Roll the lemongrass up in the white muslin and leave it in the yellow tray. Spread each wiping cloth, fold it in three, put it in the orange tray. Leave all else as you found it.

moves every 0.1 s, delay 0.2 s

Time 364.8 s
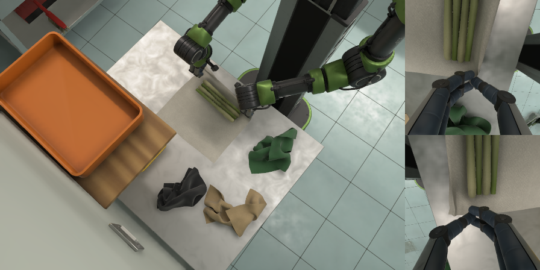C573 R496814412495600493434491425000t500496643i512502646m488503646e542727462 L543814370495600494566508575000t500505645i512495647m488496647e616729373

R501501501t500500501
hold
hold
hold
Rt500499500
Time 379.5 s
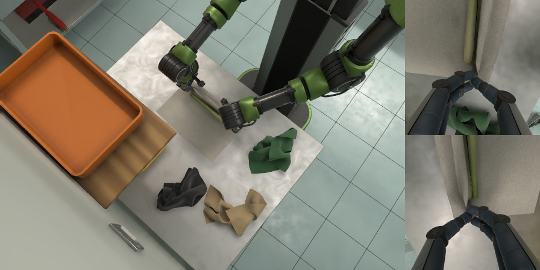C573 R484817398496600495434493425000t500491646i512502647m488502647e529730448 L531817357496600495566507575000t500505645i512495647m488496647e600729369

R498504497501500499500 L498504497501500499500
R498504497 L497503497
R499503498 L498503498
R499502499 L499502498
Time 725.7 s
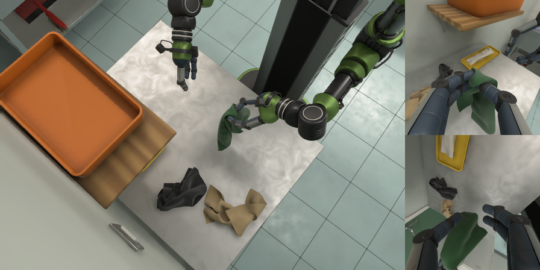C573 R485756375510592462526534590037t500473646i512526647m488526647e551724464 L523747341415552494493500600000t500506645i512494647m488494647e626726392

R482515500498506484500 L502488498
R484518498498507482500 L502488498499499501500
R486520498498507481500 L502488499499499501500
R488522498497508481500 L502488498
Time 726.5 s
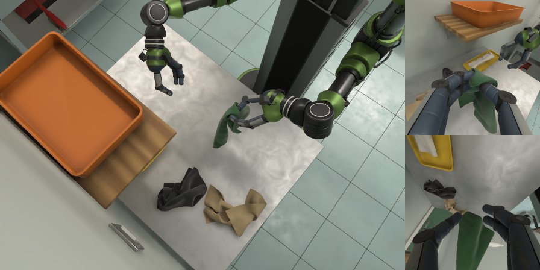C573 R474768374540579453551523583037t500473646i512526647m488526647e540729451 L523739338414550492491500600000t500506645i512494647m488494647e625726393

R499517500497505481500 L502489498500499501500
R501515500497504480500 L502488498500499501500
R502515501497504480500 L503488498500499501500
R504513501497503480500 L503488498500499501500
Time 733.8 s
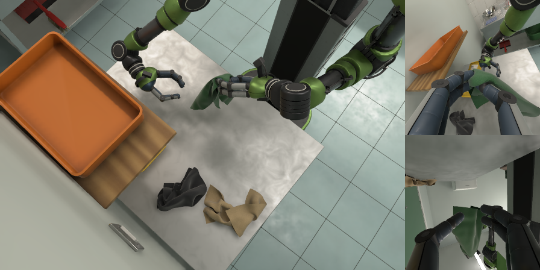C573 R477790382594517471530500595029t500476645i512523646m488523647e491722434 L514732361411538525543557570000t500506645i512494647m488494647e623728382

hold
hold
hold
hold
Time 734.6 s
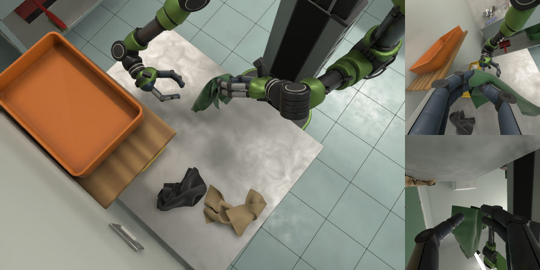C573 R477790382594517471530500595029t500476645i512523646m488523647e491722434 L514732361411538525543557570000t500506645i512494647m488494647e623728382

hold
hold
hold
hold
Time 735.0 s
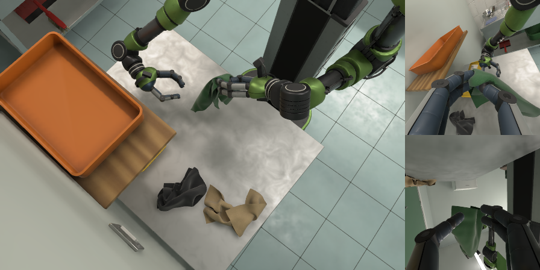C573 R477790382594517471530500595029t500476645i512523646m488523647e491722434 L514732361411538525543557570000t500506645i512494647m488494647e623728382

hold
hold
R501498498500499500500t500494500i500506500m500506500 L502499502
R501496495t500491500i500509500m500510500 L503498503
R501494492500498499500t500492500 L503497505
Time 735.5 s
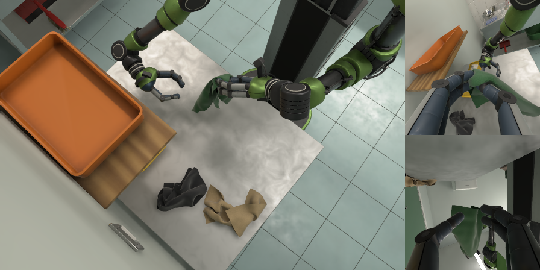C573 R477790382594517471530500595030t500476645i512523646m488523647e491722434 L514732361411538525543557570000t500506645i512494647m488494647e623728382

R502492489500497499500i500505500m500505500 L503496506
R502491488500496499500 L504496507
R503491487500496499500 L504495508
R503492487500496499500 L504495508500501500500
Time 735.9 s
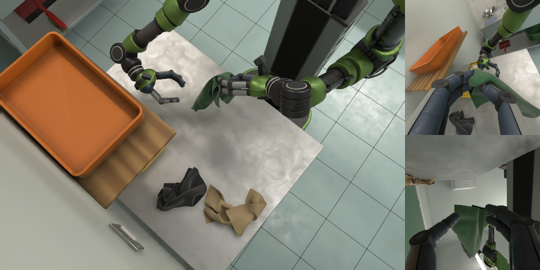C573 R477788379595516473527500596047t500467645i512531647m488532647e490721432 L514731362411538525543557570000t500506645i512494647m488494647e624728383

R504492487500495499500 L504495508
R506492488499495499500 L504496508
R508493489499495499500 L504496508500501501500
R510494490500495499500 L504496508
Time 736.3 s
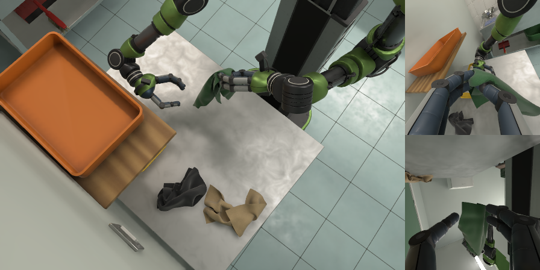C573 R478785374597515479521499598048t500467645i512532647m488532647e488720429 L515730365411538525544557570000t500506645i512494647m488494647e626728383

R510495491500495499500 L504496508500501500500
R511495492500496499500 L504495508
R511496493500496498500 L503495508500501500500
R512497494500496499500 L503495508
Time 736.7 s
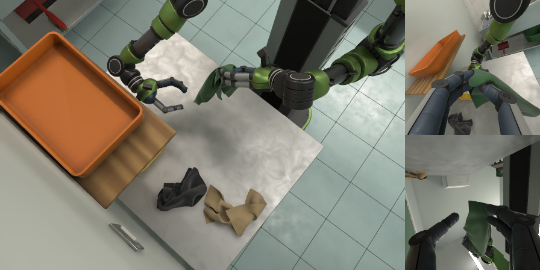C573 R481783371598514485515500599048t500467645i512532647m488532647e488719426 L516728367411538526544557569000t500506645i512494647m488494647e627727383

R512497495500496499500 L504496508
R513497496499497499500 L504496508
R514497496499497499500 L504496508500501500500
R514498497500497499500 L504495508
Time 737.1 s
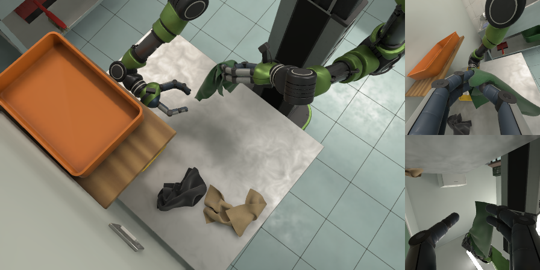C573 R485782368599512490511499599048t500467645i512532647m488532647e489720424 L517727370411538527545557569000t500506645i512494647m488494647e629727384

R513498498500497499500 L504496508
R511499499500497499500 L503497507
R508499500 L502497505
hold
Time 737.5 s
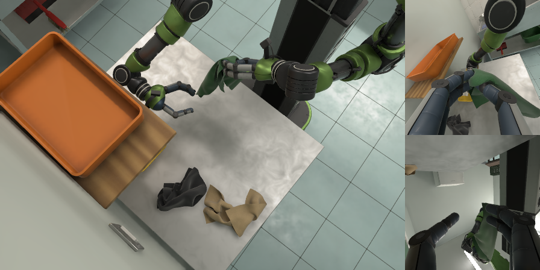C573 R489782367599511493507500600048t500467645i512532647m488532647e492720424 L518726372412538527545557569000t500506645i512494647m488494647e630727384

R503499500
hold
hold
hold
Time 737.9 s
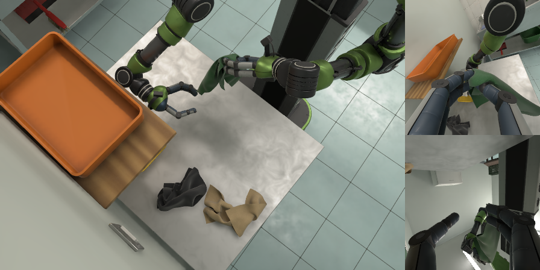C573 R490782367599510494506500600048t500467645i512532647m488532647e492721424 L518725373412538527545557569000t500506645i512494647m488494647e630727384

R501500501
hold
hold
hold
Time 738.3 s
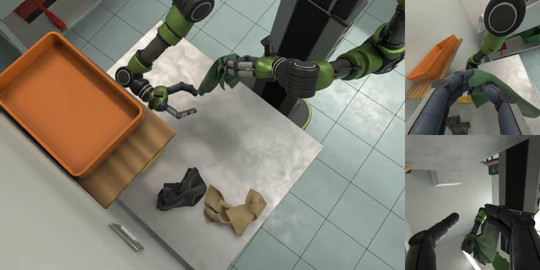C573 R490782367599510494506500600048t500467645i512532647m488532647e492721424 L518725373411538527545557569000t500506645i512494647m488494647e630727384

hold
hold
hold
hold
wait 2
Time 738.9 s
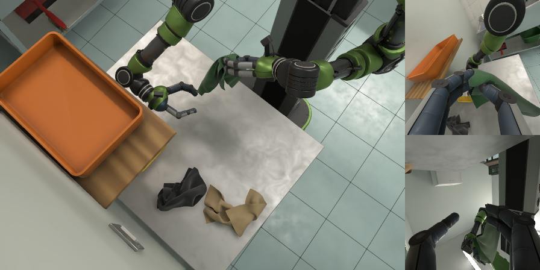C573 R490782367599510494506500600048t500467645i512532647m488532647e492721424 L518725373411538527545557569000t500506645i512494647m488494647e630727384

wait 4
R502499502
R504498504
R506497506
R508497507
R510497508
R510497508
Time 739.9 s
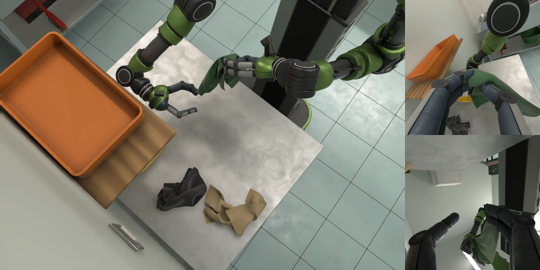C573 R491781368599511494506500600048t500467645i512532647m488532647e496722426 L518725373412538527545557569000t500506645i512494647m488494647e630727384

R510497508
R509497507
R509497507
R509498506
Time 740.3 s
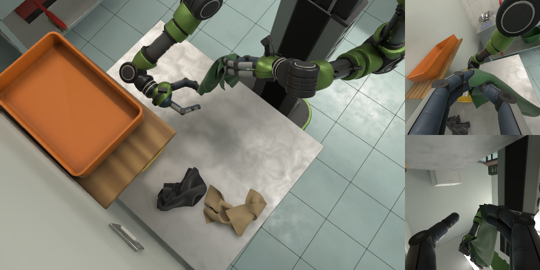C573 R495780371599511494506500600048t500467645i512532647m488532647e501725429 L518725373411538527545557569000t500506645i512494647m488494647e630727384

R510498505
R509498504
R508498504
R506499503
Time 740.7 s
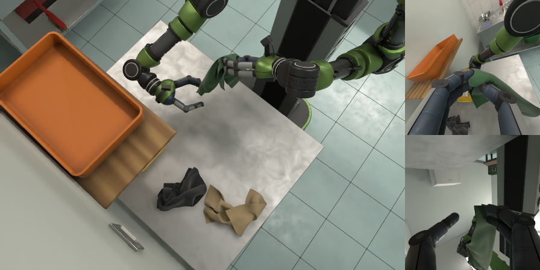C573 R498780373599511494506500600048t500467645i512532647m488532647e505726432 L518725373411538527545557569000t500506645i512494647m488494647e630727384

R504499502
hold
hold
hold
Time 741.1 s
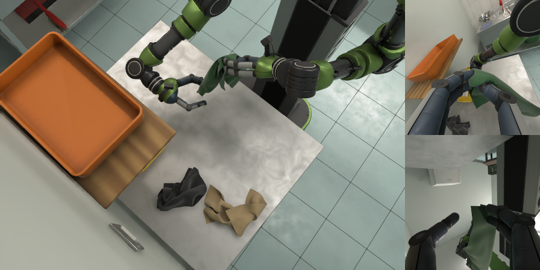C573 R499780373599511494506500600048t500467645i512532647m488532647e506727433 L518725373411538527545557569000t500506645i512494647m488494647e630727384

R501500502t500505500i500495500m500495500
R501501503
R501501504i500495500m500495500
R501501504t500505500i500495500m500495500
R501501504i500495500m500495500
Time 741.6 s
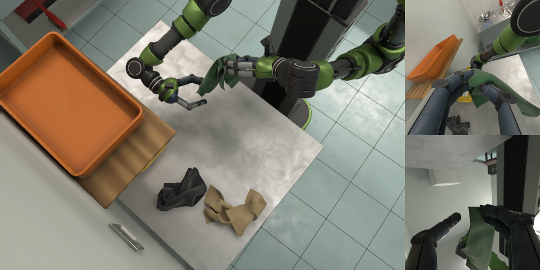C573 R499780374599510494506500600039t500471645i512527647m488527647e506727433 L518725373411538527545557569000t500506645i512494647m488494647e630727384

R501501504t500504500i500495500m500495500
R501501504t500504500i500495500m500495500
R500501504t500504500i500495500m500495500
R500501504t500504500i500495500m500495500
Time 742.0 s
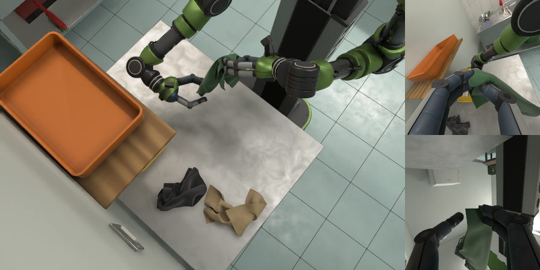C573 R499780375599510494506500600029t500476645i512522647m488522647e507727433 L518725373411538527545557569000t500506645i512494647m488494647e630727384

R501500504t500504500i500495500m500495500
R501500504t500504500i500495500m500495500
R501501504t500504500i500495500m500495500
R501501504t500504500i500495500m500495500
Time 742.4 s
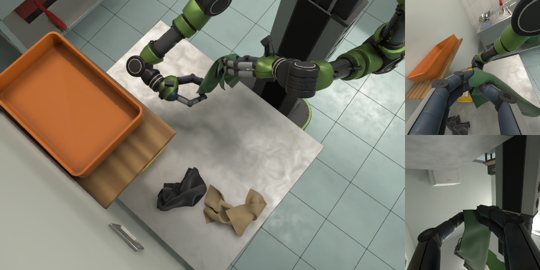C573 R499781376599510494506500600018t500481645i512516647m488516647e507727434 L518725373411538527545557569000t500506645i512494647m488494647e630727384

R501501504t500504500i500495500m500495500
Rt500504500i500495500m500495500
Rt500504500i500495500m500495500
Rt500504500i500495500m500495500
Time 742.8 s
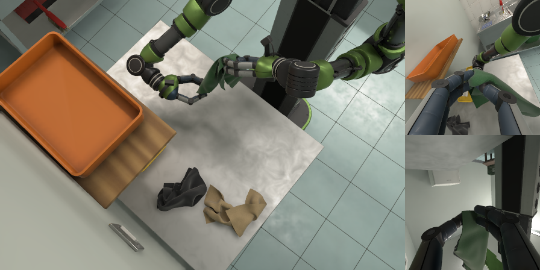C573 R499781377599510494506500600007t500486645i512510647m488510647e507727434 L518725373411538527545557569000t500506645i512494647m488494647e630727384

Rt500504500i500495500m500495500
Rt500504500i500495500m500494500
Rt500505500i500494500m500494500
Rt500506500m500494499
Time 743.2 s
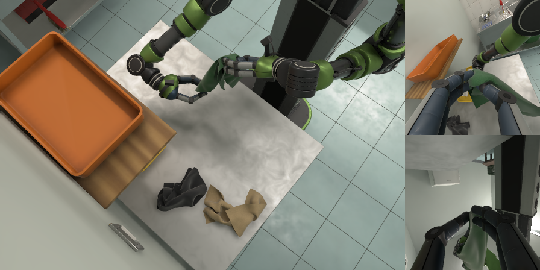C573 R499781378599510494506500600000t500489646i512506647m488506648e507727434 L518725373411538527545557569000t500506645i512494647m488494647e630727384

Rt500508497i500493497m500493497
Rt500518491i500484492m500484492
Rt500527485i500477488m500477488
Rt500528483i500476487m500476487
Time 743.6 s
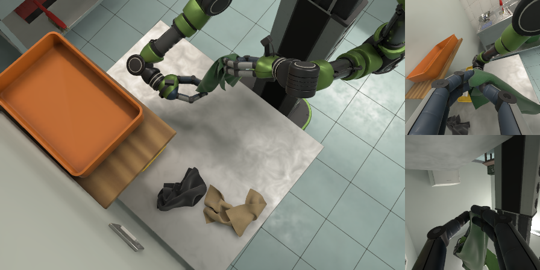C573 R499781378599510494506500600000t500490647i512505648m488505648e507727434 L518725373411538527545557569000t500506645i512494647m488494647e630727384

hold
Rt500526485
hold
hold
